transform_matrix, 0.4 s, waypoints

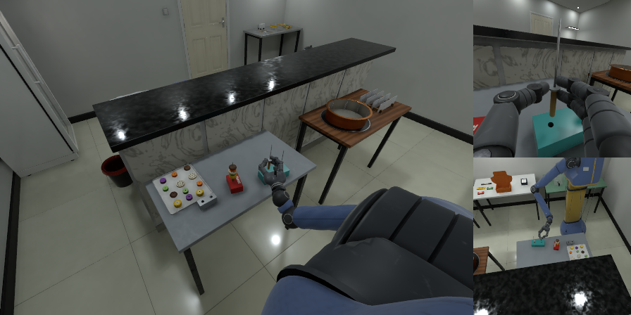R 672 -725 158, 83 -56 -6, -56 -83 0, 11, tips 0 -16 176, 15 15 178, -15 19 178. Base. Head -38 42. Camera 119 -62 955, 58 -46 -67, -62 -78 0
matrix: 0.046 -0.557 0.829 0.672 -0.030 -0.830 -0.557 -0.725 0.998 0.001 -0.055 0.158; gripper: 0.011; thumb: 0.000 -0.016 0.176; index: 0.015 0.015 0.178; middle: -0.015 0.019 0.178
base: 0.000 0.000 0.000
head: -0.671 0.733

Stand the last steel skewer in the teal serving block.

matrix: 0.046 -0.557 0.829 0.674 -0.029 -0.830 -0.557 -0.725 0.998 0.001 -0.055 0.132; gripper: 0.000; thumb: 0.000 -0.005 0.172; index: 0.015 0.007 0.175; middle: -0.015 0.011 0.175
